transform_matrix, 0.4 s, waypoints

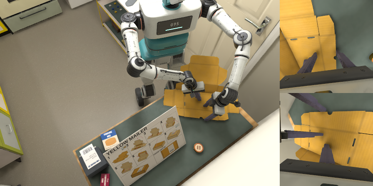R 462 112 827, 17 44 -88, -32 -82 -47, 0. L 566 114 833, -10 -18 -98, 94 -33 -3, 83. Base. Camera 944 -375 1961, -48 9 -87, 24 97 -3
right matrix: 0.932 -0.321 0.170 0.462 -0.364 -0.823 0.436 0.112 0.000 -0.468 -0.884 0.827; gripper: 0.000
left matrix: 0.315 0.944 -0.097 0.566 0.929 -0.327 -0.175 0.114 -0.197 -0.035 -0.980 0.833; gripper: 0.083
base: 0.000 0.000 0.000

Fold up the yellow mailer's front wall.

right matrix: 0.931 -0.324 0.167 0.462 -0.365 -0.830 0.422 0.112 0.002 -0.454 -0.891 0.811
left matrix: 0.296 0.943 -0.155 0.558 0.903 -0.329 -0.277 0.120 -0.312 -0.058 -0.948 0.842; gripper: 0.080
